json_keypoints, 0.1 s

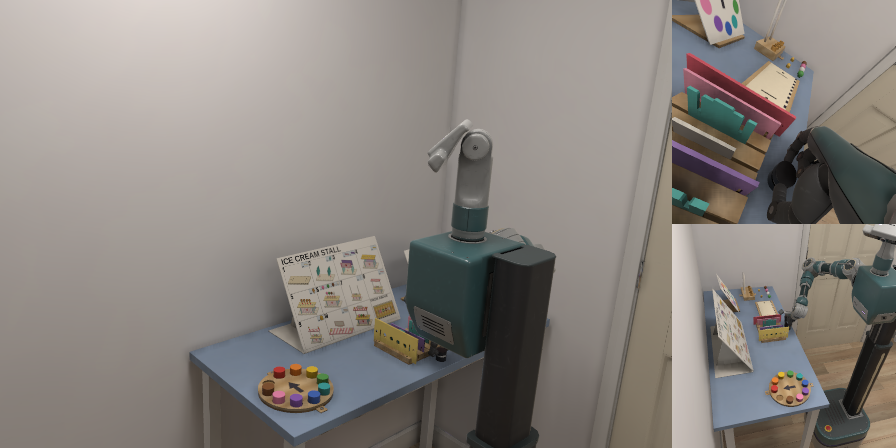R 343 -320 17, 11 -2 -99, -5 -100 2, 16, tips 17 24 107, 18 67 109, 7 44 63, -10 42 56, -22 41 51. Base. Camera -730 1030 910, 73 -62 -28, -64 -77 4
{"arm": {"points": [329.6, -317.7, 136.6, 343.9, -302.2, 17.1, 341.9, -338.5, 17.7], "thumb": [17.4, 24.5, 106.8], "index": [18.1, 67.2, 108.6], "middle": [6.7, 44.4, 62.9], "ring": [-10.3, 41.9, 56.1], "little": [-21.8, 41.4, 51.4]}, "base": [0.0, 0.0, 0.000]}

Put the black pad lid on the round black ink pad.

{"arm": {"points": [329.3, -317.7, 130.0, 343.3, -309.7, 10.6, 342.1, -330.9, 11.0], "thumb": [17.4, 28.5, 104.8], "index": [18.1, 60.2, 105.6], "middle": [6.7, 44.4, 62.8], "ring": [-10.4, 42.1, 55.7], "little": [-21.1, 40.6, 52.2]}, "base": [0.1, 0.1, 0.000]}
